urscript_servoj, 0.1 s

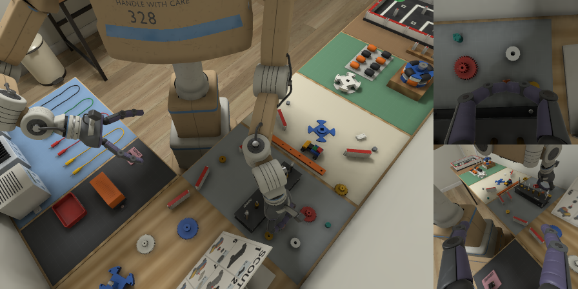R joints 38 45 -42 106 -72 16 136, 304 -117 239, -15 82 -55, 98 8 -16, 126, tips 0 -74 146, 0 74 147. L joints 30 -3 -17 54 35 -70 118, 500 284 28, 24 24 -94, 71 -71 0, 0, tips 0 8 130, 0 -5 131. Torso joints 634. Base. Camera 723 150 865, -52 -7 -85, 0 100 -8
servoj([0.6690, 0.7843, -0.7278, 1.8570, -1.2642, 0.2735, 2.3698]) # right
rq_move(0) # right
set_thumb([0.000, -0.074, 0.146]) # right
set_index([0.000, 0.074, 0.147]) # right
servoj([0.5175, -0.0553, -0.3040, 0.9379, 0.6194, -1.2159, 2.0508]) # left
rq_move(255) # left
set_thumb([0.000, 0.008, 0.130]) # left
set_index([0.000, -0.005, 0.131]) # left
set_torso([0.634])
set_base([0.000, 0.000, 0.0000])

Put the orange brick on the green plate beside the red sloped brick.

servoj([0.5185, -0.0580, -0.3011, 0.9297, 0.6159, -1.2087, 2.0535]) # left
set_thumb([0.000, 0.005, 0.129]) # left
set_index([0.000, -0.001, 0.129]) # left
